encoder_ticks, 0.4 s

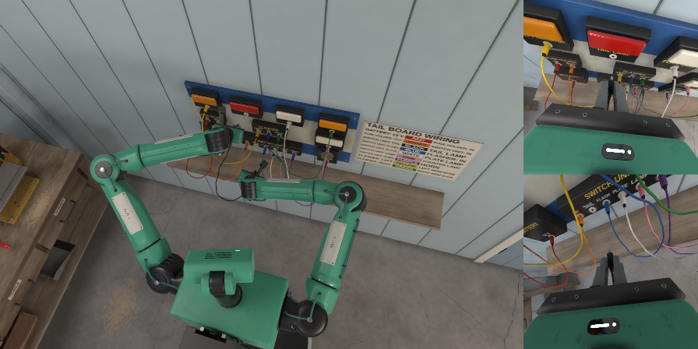R joints 104 8 -104 106 -122 70 -65, 580 114 207, 61 20 -77, -3 -96 -27, 11. L joints 131 42 -108 109 -101 72 -110, 650 186 434, 71 1 -71, 1 -100 -1, 11. Torso joints 573. Base. Camera -95 -254 1713, 41 20 -89, 29 -95 -8
3232,2138,859,3251,664,2839,1309,11,3533,2523,818,3287,900,2864,791,11,573,0,0,2048

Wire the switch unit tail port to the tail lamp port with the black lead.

3202,2090,833,3080,589,2762,1237,0,3510,2502,819,3228,895,2847,760,0,573,0,0,2048
